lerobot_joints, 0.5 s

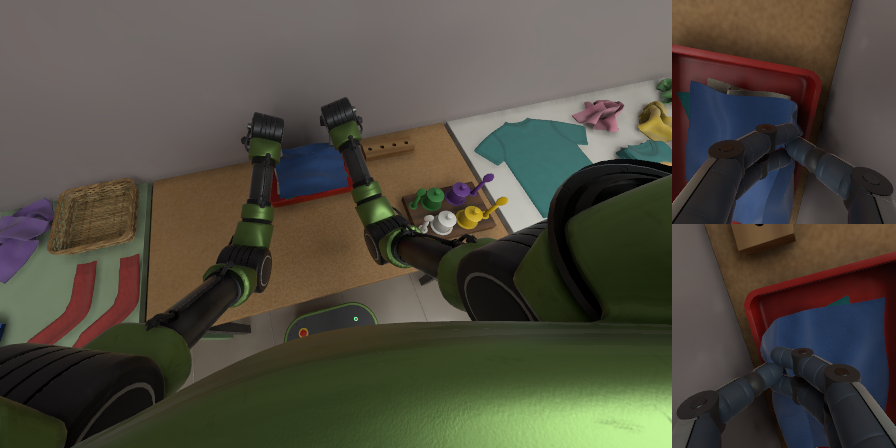R joints -8 24 88 -14 -65 -163, 705 -167 117, 17 -2 -99, -97 15 -17, 0, tips 0 -10 142, 12 -2 145, -12 -6 142. L joints -20 28 82 -21 -64 -155, 704 41 117, 17 1 -98, 98 7 17, 0, tips 0 11 142, 12 3 144, -12 0 142. Torso joints 612. Base. Camera 94 -16 795, 40 -10 -91, -25 -97 0
{"right_j1.pos": -7.7, "right_j2.pos": 24.5, "right_j3.pos": 88.5, "right_j4.pos": -13.8, "right_j5.pos": -64.8, "right_j6.pos": -163.3, "right_grip.pos": 0, "right_thumb_x.pos": 0.0, "right_thumb_y.pos": -9.7, "right_thumb_z.pos": 141.6, "right_index_x.pos": 11.5, "right_index_y.pos": -2.5, "right_index_z.pos": 144.9, "right_middle_x.pos": -11.5, "right_middle_y.pos": -6.4, "right_middle_z.pos": 141.6, "left_j1.pos": -20.1, "left_j2.pos": 28.4, "left_j3.pos": 82.1, "left_j4.pos": -20.6, "left_j5.pos": -64.4, "left_j6.pos": -154.7, "left_grip.pos": 0, "left_thumb_x.pos": 0.0, "left_thumb_y.pos": 10.7, "left_thumb_z.pos": 141.5, "left_index_x.pos": 11.5, "left_index_y.pos": 3.2, "left_index_z.pos": 144.5, "left_middle_x.pos": -11.5, "left_middle_y.pos": -0.2, "left_middle_z.pos": 142.2, "t1.pos": 612.1, "forward.pos": 0.0, "left.pos": 0.0, "turn_left.pos": 0.0}

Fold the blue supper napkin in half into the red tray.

{"right_j1.pos": -7.5, "right_j2.pos": 20.8, "right_j3.pos": 92.0, "right_j4.pos": -11.4, "right_j5.pos": -70.7, "right_j6.pos": -164.2, "right_grip.pos": 0, "right_thumb_x.pos": 0.0, "right_thumb_y.pos": 10.4, "right_thumb_z.pos": 130.3, "right_index_x.pos": 11.5, "right_index_y.pos": -22.1, "right_index_z.pos": 132.9, "right_middle_x.pos": -11.5, "right_middle_y.pos": -19.1, "right_middle_z.pos": 133.6, "left_j1.pos": -20.8, "left_j2.pos": 25.0, "left_j3.pos": 85.7, "left_j4.pos": -18.2, "left_j5.pos": -70.4, "left_j6.pos": -155.2, "left_grip.pos": 0, "left_thumb_x.pos": 0.0, "left_thumb_y.pos": -9.4, "left_thumb_z.pos": 130.6, "left_index_x.pos": 11.5, "left_index_y.pos": 22.4, "left_index_z.pos": 132.8, "left_middle_x.pos": -11.5, "left_middle_y.pos": 12.2, "left_middle_z.pos": 135.4, "t1.pos": 612.0, "forward.pos": 0.0, "left.pos": 0.2, "turn_left.pos": 0.0}
